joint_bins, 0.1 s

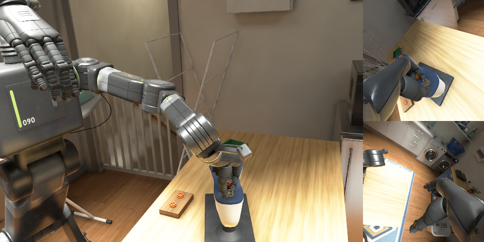R joints 116 37 -72 96 -97 103 -123, 441 -155 1358, 0 0 -100, 100 0 0, 96, tips 15 -12 123, 21 106 124, 4 106 125, -13 107 122, -28 104 102. L joints 81 6 -80 41 46 -110 120, 591 180 1018, 0 0 -100, 2 -100 0, 11, tips 15 -29 124, 15 -65 125, 7 -45 63, -10 -43 56, -22 -42 51. Torso joints 381. Base. Camera 949 -422 1480, -60 72 -35, 78 62 -6

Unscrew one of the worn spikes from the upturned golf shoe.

128 128 128 128 128 128 128 255 128 128 128 128 128 128 128 128 128 128 128 128 128 128 128 129 141 120 154 130 139 112 35 128 129 128 128 126 128 128 128 128 128 128 128 128 128 128 128 128 128 128
